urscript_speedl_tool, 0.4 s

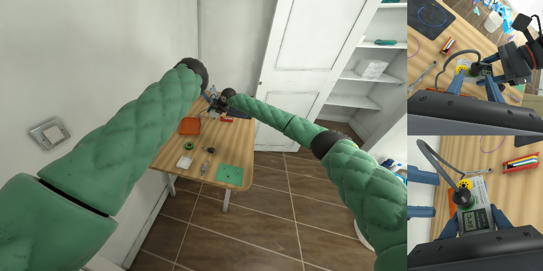R 66 495 874, -34 78 52, 92 38 3, 65. L 32 424 915, 62 77 -16, 3 -23 -97, 45. Camera 658, 0 62 78, 100 0 0

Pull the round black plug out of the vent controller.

speedl(in_tool([0.000, 0.000, 0.000, 0.00, 0.00, 0.00]), a=5) # right
rq_move(128) # right
speedl(in_tool([0.000, 0.002, 0.021, 0.00, 0.00, 0.00]), a=5) # left
rq_move(150) # left
